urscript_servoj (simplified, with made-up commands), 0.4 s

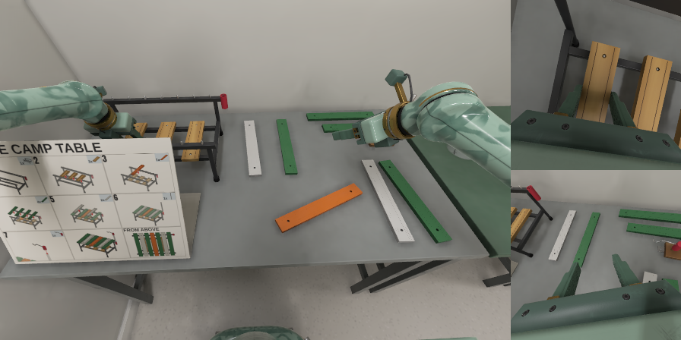R joints 50 59 -39 117 78 -75 -139, 557 -256 191, 63 31 -71, 44 -90 0, 59. L joints 102 41 -120 62 110 -52 -143, 670 374 86, 38 1 -92, 0 -100 0, 50. Torso joints 291. Base. Camera 157 -5 541, 63 -3 -78, -4 -100 0
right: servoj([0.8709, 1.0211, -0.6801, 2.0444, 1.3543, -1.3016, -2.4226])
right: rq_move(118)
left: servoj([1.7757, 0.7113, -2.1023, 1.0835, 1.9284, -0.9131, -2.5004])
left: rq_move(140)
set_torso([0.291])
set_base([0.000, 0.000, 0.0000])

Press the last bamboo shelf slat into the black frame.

right: servoj([0.8770, 1.0177, -0.6811, 2.0414, 1.3580, -1.3072, -2.4216])
left: servoj([1.7673, 0.6986, -2.1084, 1.0611, 1.9622, -0.9258, -2.5231])
left: rq_move(165)
set_torso([0.290])
set_base([0.000, 0.000, -0.0006])
